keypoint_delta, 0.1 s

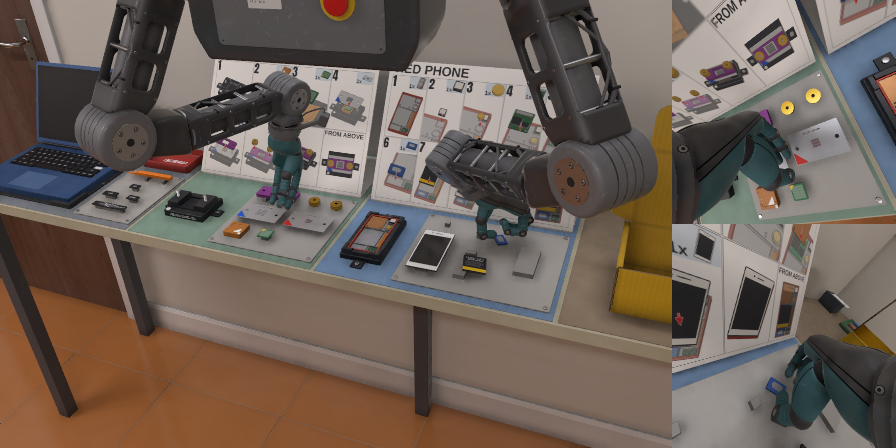R 264 733 1065, 0 100 0, 99 0 11, 12, tips 17 28 106, 18 66 107, 6 43 74, -10 40 66. L -157 689 1183, -25 77 -59, -6 -62 -79, 15, tips 15 -32 124, 21 -62 126, 4 -62 125, -12 -63 122. Camera 743, -4 54 84, 100 7 0

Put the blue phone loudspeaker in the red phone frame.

R500509500495499500504499501t500500500i499501500m500500500r500500501 L500500500t500501500i500500499m500500500r500500500
